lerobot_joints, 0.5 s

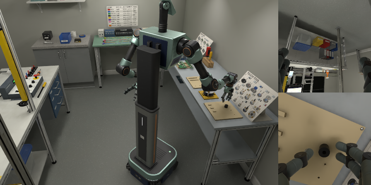R joints 11 29 76 28 -89 9, 461 -447 931, -1 -1 -100, 96 -27 0, 41, tips 0 -29 146, 12 28 147, -12 28 147. L joints -41 7 102 2 -111 84, -27 298 882, -76 10 -65, -14 -99 0, 126, tips 0 75 145, 12 -74 147, -12 -74 147. Torso joints 920. Base. Camera -1155 -889 1964, 61 58 -54, 68 -73 -1
{"right_j1.pos": 10.5, "right_j2.pos": 29.1, "right_j3.pos": 76.5, "right_j4.pos": 27.9, "right_j5.pos": -88.9, "right_j6.pos": 9.2, "right_grip.pos": 32, "right_thumb_x.pos": 0.0, "right_thumb_y.pos": -29.3, "right_thumb_z.pos": 145.6, "right_index_x.pos": 11.5, "right_index_y.pos": 28.3, "right_index_z.pos": 146.7, "right_middle_x.pos": -11.5, "right_middle_y.pos": 28.4, "right_middle_z.pos": 146.8, "left_j1.pos": -40.6, "left_j2.pos": 7.5, "left_j3.pos": 102.4, "left_j4.pos": 1.5, "left_j5.pos": -111.2, "left_j6.pos": 84.1, "left_grip.pos": 100, "left_thumb_x.pos": 0.0, "left_thumb_y.pos": 75.1, "left_thumb_z.pos": 145.5, "left_index_x.pos": 11.5, "left_index_y.pos": -74.1, "left_index_z.pos": 146.5, "left_middle_x.pos": -11.5, "left_middle_y.pos": -74.1, "left_middle_z.pos": 146.5, "t1.pos": 920.3, "forward.pos": 0.0, "left.pos": 0.0, "turn_left.pos": 0.0}

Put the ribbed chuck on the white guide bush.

{"right_j1.pos": 10.0, "right_j2.pos": 30.5, "right_j3.pos": 71.3, "right_j4.pos": 29.7, "right_j5.pos": -83.8, "right_j6.pos": 0.0, "right_grip.pos": 32, "right_thumb_x.pos": 0.0, "right_thumb_y.pos": -29.4, "right_thumb_z.pos": 145.6, "right_index_x.pos": 11.5, "right_index_y.pos": 28.2, "right_index_z.pos": 146.6, "right_middle_x.pos": -11.5, "right_middle_y.pos": 28.5, "right_middle_z.pos": 146.8, "left_j1.pos": -40.6, "left_j2.pos": 7.4, "left_j3.pos": 102.3, "left_j4.pos": 1.5, "left_j5.pos": -111.2, "left_j6.pos": 84.1, "left_grip.pos": 100, "left_thumb_x.pos": 0.0, "left_thumb_y.pos": 75.2, "left_thumb_z.pos": 145.4, "left_index_x.pos": 11.5, "left_index_y.pos": -74.1, "left_index_z.pos": 146.5, "left_middle_x.pos": -11.5, "left_middle_y.pos": -74.1, "left_middle_z.pos": 146.5, "t1.pos": 920.3, "forward.pos": 0.1, "left.pos": 0.0, "turn_left.pos": 0.0}
